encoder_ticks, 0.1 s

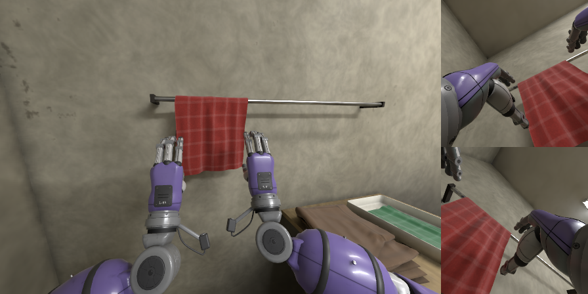R joints 94 36 -68 108 -73 -63 107, 627 -76 365, 97 9 23, -23 -2 97, 90, tips 15 -5 124, 21 99 126, 4 99 126, -12 100 122. L joints 79 35 -55 120 -76 -63 89, 581 109 356, 97 9 23, 23 3 -97, 90, tips 15 6 125, 21 -99 126, 4 -99 125, -13 -100 122. Torso joints 331. Base. Head 0 12. Camera 205 0 466, 98 0 -20, 0 -100 0
3115,2458,1278,3280,1221,1331,3264,90,15,-5,124,21,99,126,4,99,126,-12,100,122,2947,2449,1423,3408,1186,1326,3056,90,15,6,125,21,-99,126,4,-99,125,-13,-100,122,331,0,0,2048,2049,2180

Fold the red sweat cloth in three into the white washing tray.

3102,2433,1243,3197,1131,1302,3350,89,15,-5,124,21,99,126,4,99,125,-12,100,122,2927,2440,1396,3325,1078,1311,3171,90,15,6,125,21,-99,126,4,-99,125,-13,-100,122,332,0,0,2048,2049,2180
